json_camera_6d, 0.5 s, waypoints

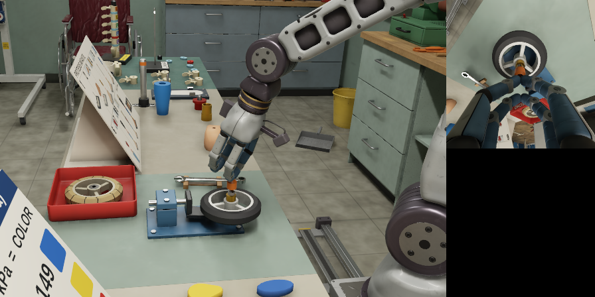R 4 42 981, -33 80 50, -47 32 -82, 0, tips 18 -6 146, 18 7 145, -18 6 147, -18 -6 147. Camera 551, 4 -92 -39
{"arm": {"position": [0.004, 0.042, 0.981], "rotation": [0.817, 0.508, -0.273, -0.474, 0.322, -0.819], "gripper": 0.000, "thumb": [0.018, -0.006, 0.146], "index": [0.018, 0.007, 0.145], "middle": [-0.018, 0.006, 0.147], "ring": [-0.018, -0.006, 0.147]}}

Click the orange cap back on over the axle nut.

{"arm": {"position": [0.003, 0.056, 0.988], "rotation": [0.817, 0.506, -0.277, -0.479, 0.328, -0.814], "gripper": 0.000, "thumb": [0.018, 0.000, 0.144], "index": [0.018, -0.002, 0.143], "middle": [-0.018, -0.006, 0.143], "ring": [-0.018, 0.006, 0.143]}}
